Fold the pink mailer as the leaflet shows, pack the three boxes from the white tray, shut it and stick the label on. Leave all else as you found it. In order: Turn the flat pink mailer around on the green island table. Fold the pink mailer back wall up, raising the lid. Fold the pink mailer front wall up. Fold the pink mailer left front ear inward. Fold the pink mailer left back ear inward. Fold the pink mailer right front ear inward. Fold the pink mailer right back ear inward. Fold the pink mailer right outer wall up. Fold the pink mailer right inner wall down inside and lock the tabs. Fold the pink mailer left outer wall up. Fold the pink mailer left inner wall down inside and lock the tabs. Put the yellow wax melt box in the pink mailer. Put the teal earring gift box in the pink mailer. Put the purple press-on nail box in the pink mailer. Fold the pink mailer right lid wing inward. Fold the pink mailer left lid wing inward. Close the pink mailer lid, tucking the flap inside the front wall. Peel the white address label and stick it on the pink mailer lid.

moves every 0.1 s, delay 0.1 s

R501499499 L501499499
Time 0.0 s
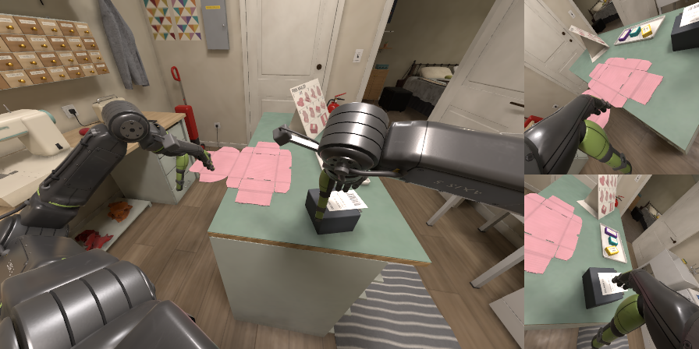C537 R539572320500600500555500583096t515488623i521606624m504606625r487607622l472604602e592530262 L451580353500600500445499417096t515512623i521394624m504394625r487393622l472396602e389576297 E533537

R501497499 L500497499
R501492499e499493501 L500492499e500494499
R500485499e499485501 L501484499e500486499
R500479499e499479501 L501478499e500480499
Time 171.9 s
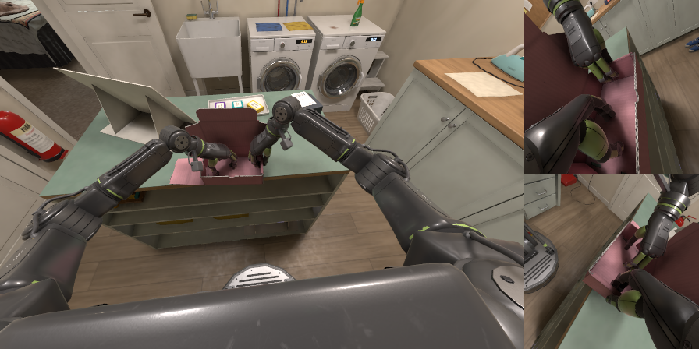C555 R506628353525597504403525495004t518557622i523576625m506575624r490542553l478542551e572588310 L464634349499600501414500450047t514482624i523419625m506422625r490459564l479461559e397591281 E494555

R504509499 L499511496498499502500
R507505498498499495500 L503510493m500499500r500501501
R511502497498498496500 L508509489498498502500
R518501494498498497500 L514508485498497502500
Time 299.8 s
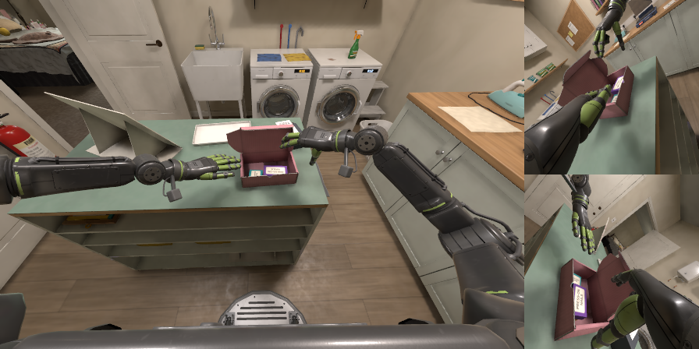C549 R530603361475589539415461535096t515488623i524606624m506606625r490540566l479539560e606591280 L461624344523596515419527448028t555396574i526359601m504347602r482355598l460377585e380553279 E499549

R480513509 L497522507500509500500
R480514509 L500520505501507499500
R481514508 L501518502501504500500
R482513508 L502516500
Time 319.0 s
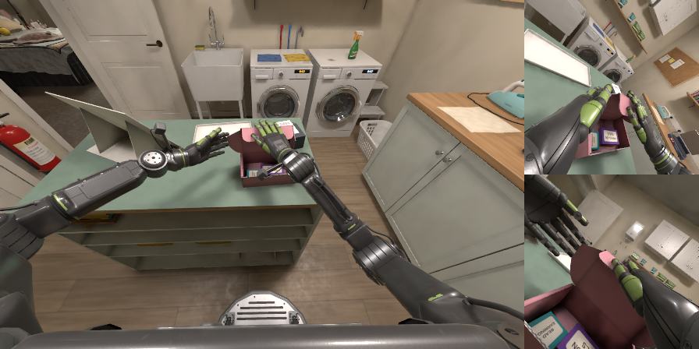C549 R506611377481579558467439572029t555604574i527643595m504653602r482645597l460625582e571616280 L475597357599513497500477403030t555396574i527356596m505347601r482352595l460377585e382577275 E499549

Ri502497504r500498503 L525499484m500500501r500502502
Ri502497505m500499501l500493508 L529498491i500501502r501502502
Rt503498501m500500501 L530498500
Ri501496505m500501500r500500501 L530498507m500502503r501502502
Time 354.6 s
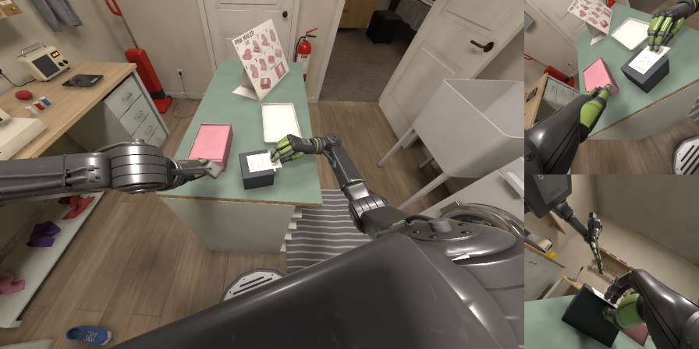C554 R514620353417553480449415487011t515535624i524560625m506560626r490540566l479539559e573612296 L458604309500599488502488401030t555396574i527356597m504346601r482355597l460377585e385544267 E481554

Rt500505499i499495499m500495498l500500497
Rm500496499r500500497
Ri500496499l500501498
Rt500501500r500501498
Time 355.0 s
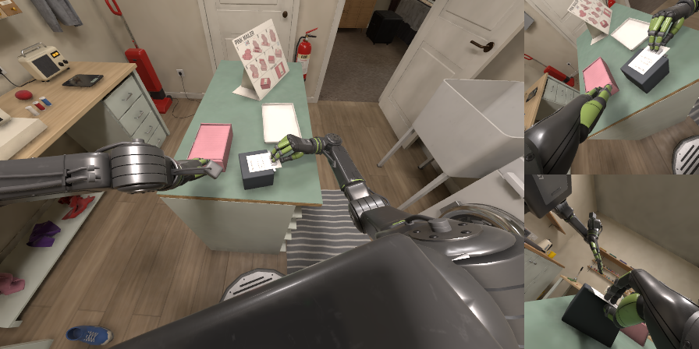C554 R514620353417553480449415487004t515539623i524558625m506559625r490541562l478540556e573612296 L458604309500599488502488401030t555396574i527356597m504346601r482355597l460377585e385544267 E481554

Rt500501500i500496499m500496499
hold
Ri499496499
hold
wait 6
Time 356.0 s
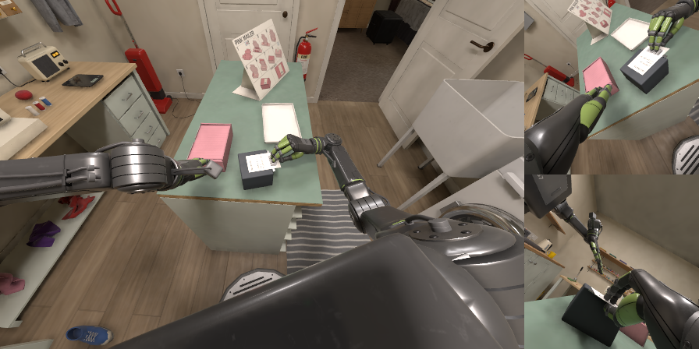C554 R514620353417553480449415487004t515540623i523558625m507559626r490541561l478540556e573612296 L458604309500599488502488401030t555396574i527356597m504346601r482355597l460377585e385544267 E481554

hold
hold
hold
hold
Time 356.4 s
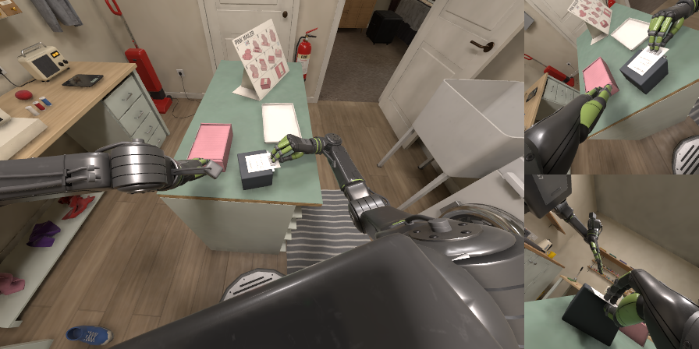C554 R514620353417553480449415487004t515540623i523558625m507559626r490541561l478540556e573612296 L458604309500599488502488401030t555396574i527356597m504346601r482355597l460377585e385544267 E481554

hold
hold
hold
hold
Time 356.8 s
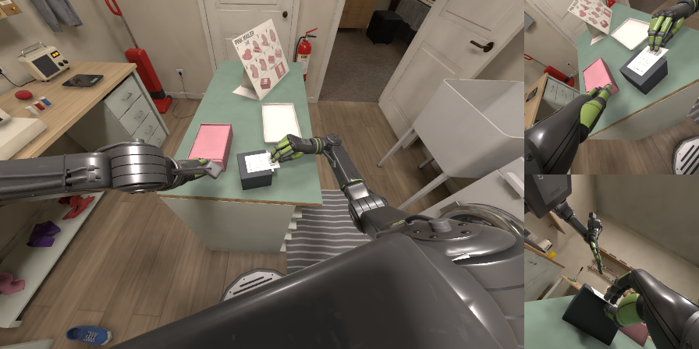C554 R514620353417553480449415487004t515540623i523558625m507559626r490541561l478540556e573612296 L458604309500599488502488401030t555396574i527356597m504346601r482355597l460377585e385544267 E481554

hold
R500497499
R500493499
R499487499t500502499i500496499m500496498
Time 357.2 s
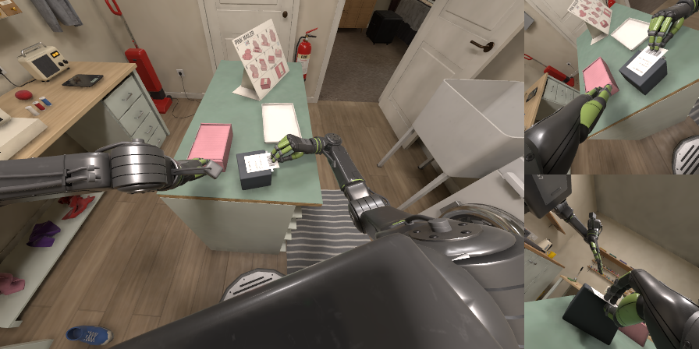C554 R514619353418553480449415487003t515539623i523557625m506557625r490541561l478540556e573612296 L458604309500599488502488401030t555396574i527356597m504346601r482355597l460377585e385544267 E481554

R498481498t500504499i500496499l501500499
R498475498t501505498i500496499m500497499r500500499
R498473498t501505498r500500498
R497472499t501506498i499496499m499497499l500501499
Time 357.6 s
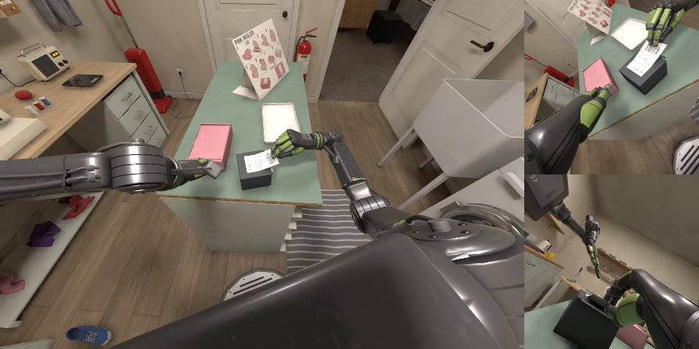C554 R513611352418553480449415487000t515541622i523553624m506554624r490541561l479540555e575612296 L458604309500599488502488401030t555396574i527356597m504346601r482355597l460377585e385544267 E481554

R497473499t501507498m499496499r499501498l500501498
R497478499t501508497m499496498
R498485499t501510497i499495498m500495498r500501498l500500498
R499492498t501511496i499494498r500501498
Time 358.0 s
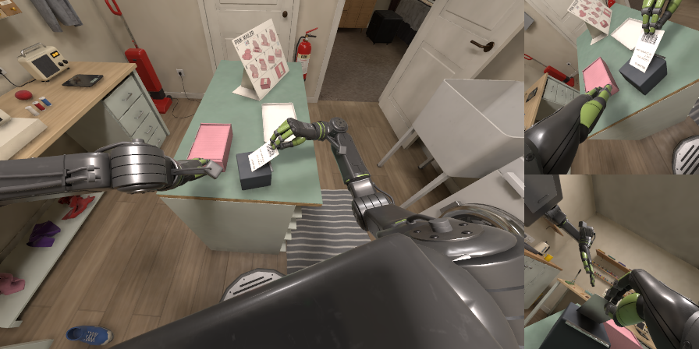C554 R512601352418553480448415487000t515541622i523553625m506553624r490542558l478541553e575610298 L458604309500599488502488401030t555396574i527356597m504346601r482355597l460377585e385544267 E481554

Rm500495498l500501499
Rt501511496i498493498l500501499
Ri498493497m500494497r500500499
R499499499
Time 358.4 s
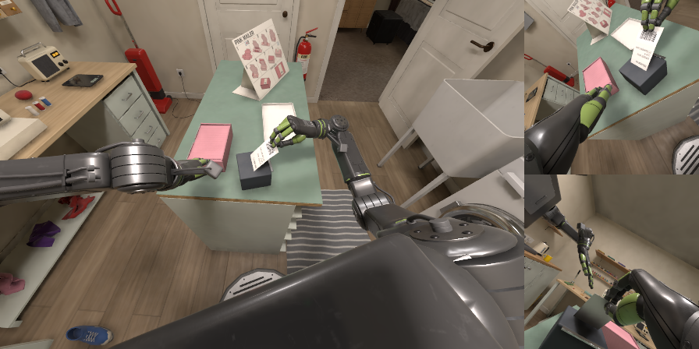C554 R512600352418553480449415487000t515542623i523552625m506553624r490543557l478542552e575610297 L458604309500599488502488401030t555396574i527356597m504346601r482355597l460377585e385544267 E481554

Rt501512495e511493502
Re521487503
Re523485504
Re521484504
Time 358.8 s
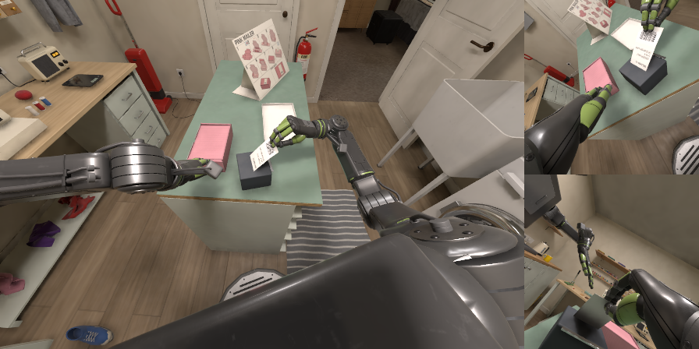C554 R512600352418553480449415487000t515542623i523552625m507553624r490543556l478542551e582606298 L458604309500599488502488401030t555396574i527356597m504346601r482355597l460377585e385544267 E481554

R500499499e519483505
Re517483505
Re515483505
R498498498500502500500 L497500500501502500500
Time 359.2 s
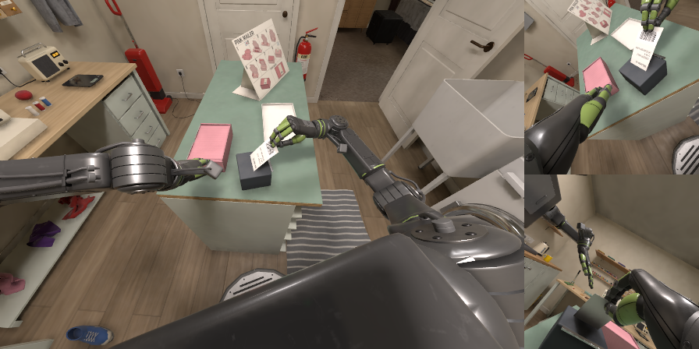C554 R512600352418553480449415488000t515542623i523552625m507553624r490543556l478542551e590599300 L458604309500599488502488401030t555396574i527356597m504346601r482355597l460377585e385544267 E481554

R495496497501505500500 L493501502502504499500
R490495496500509500500 L488503506503508498500
R486493495500513500500 L483504509505512498500
R483493494500516500500 L479505511506514498500
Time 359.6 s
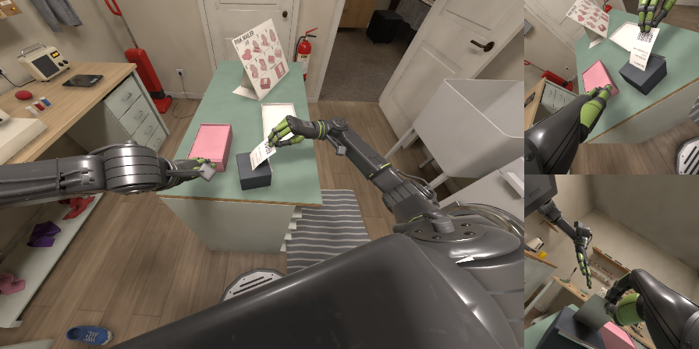C554 R509599352416553488448415493000t515542623i523552625m507553624r490543556l478542551e594600296 L454605311501600491493491401030t555396574i527356597m504346601r482355597l460377585e380547260 E481554

R483492494500517500500 L478505512506515497500
R482491495500517500500 L478505513506515497500
R482491495500517500500 L478505513506515498500
R482492495500517500500 L478506513506515498500
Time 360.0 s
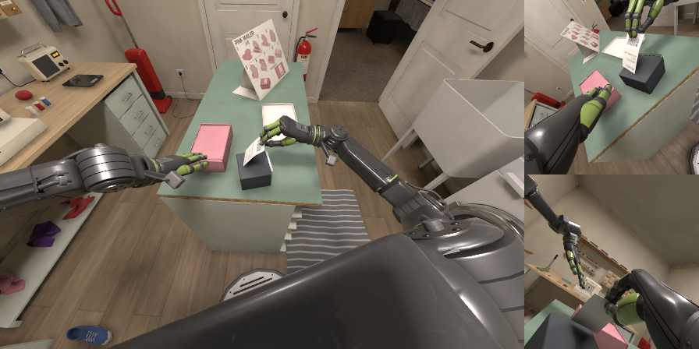C554 R501596351416553509447415506000t515542623i523552625m507553624r490543556l478542551e599602289 L446608318504600499471500404030t555396574i527356597m504346601r482355597l460377585e374550249 E481554

R482492495500517500500 L478506513506515497500
R482492495501516500500 L478505513506515497500
R481491494501516500500e511479512 L477505513507515498500
R480490494500516501500e512466524 L478506513507515498500
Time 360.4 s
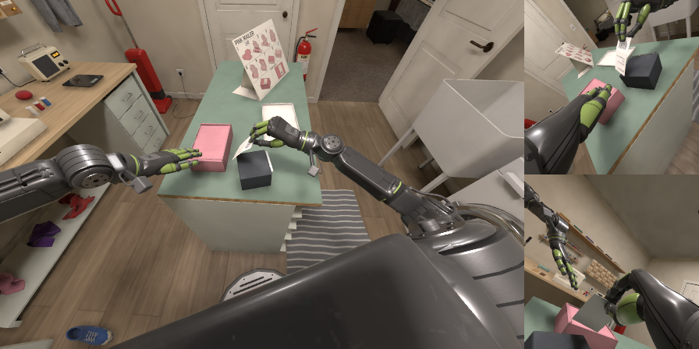C554 R492593349422554531450416520000t515542623i523552625m507553624r490543556l478542551e603597290 L435611325509599507447511416030t555396574i527356597m504346601r482355597l460377585e371552243 E481554

R482490495500516501500e506462530 L479506513506514498500
R483491496501516501500e496469530 L480504513506514498500
R483493495500516500500e486485526 L480505512505514498500
R481494494500517499500 L484504509505512499500
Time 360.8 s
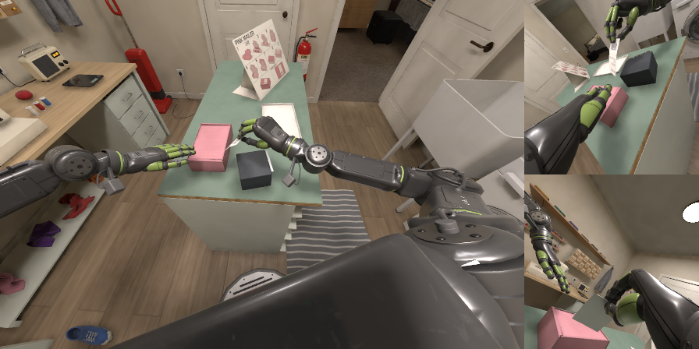C554 R485590349429552548457415529000t515542623i523552625m507553624r490543556l478542551e602585302 L427613331514598512433518428030t555396574i527356597m504346601r482355597l460377585e371557242 E481554

R481494494500517499500 L490502506504509499500
R481492495500517500500 L495500503
R481492495500517500500 L499500500501502500500
R481492495500517500500
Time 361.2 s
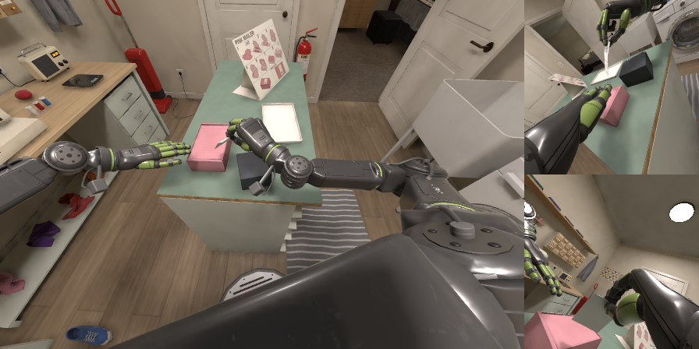C554 R476586347446553565466415540000t515542623i523552625m507553624r490543556l478542551e587592309 L424614333517597515426523437030t555396574i527356597m504346601r482355597l460377585e372560243 E481554

R481492495500517500500e448526507
R481492496500516500500e446524503 L500498499
R483492496500516500500
R486493496500513500500
